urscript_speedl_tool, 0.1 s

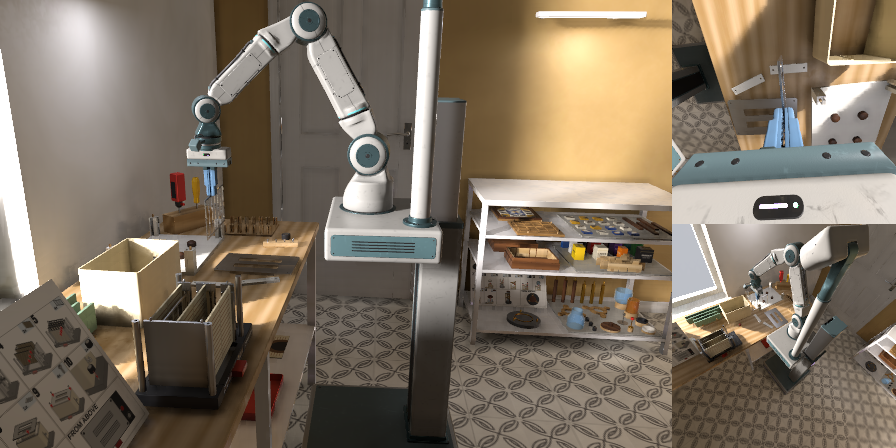R -343 338 1435, 0 100 4, -100 0 7, 2. Base. Camera 623, 0 29 96, 100 -1 0

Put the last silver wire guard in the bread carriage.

speedl(in_tool([0.267, -0.056, -0.049, 0.00, 0.00, 0.00]), a=5)
rq_move(255)
set_base([0.000, 0.000, 0.00])
